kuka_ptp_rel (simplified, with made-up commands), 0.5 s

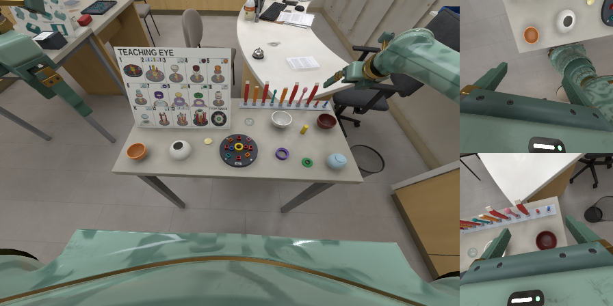R joints 85 55 -79 78 86 -68 46, 660 -395 182, 57 0 -82, 0 -100 0, 110. L joints 136 73 -110 116 153 -127 63, 384 362 317, 0 0 -100, -42 -91 0, 110. Torso joints 335. Base. Camera 135 3 536, 52 2 -86, 4 -100 0

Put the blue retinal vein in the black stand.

R: PTP_REL {A1 -0.92, A2 2.50, A3 5.04, A4 5.11, A5 -1.40, A6 -3.03, A7 2.56}
L: PTP_REL {A1 1.19, A2 2.10, A3 3.93, A4 2.61, A5 3.71, A6 -4.34, A7 4.51}
SET_torso({t1 -44.4})
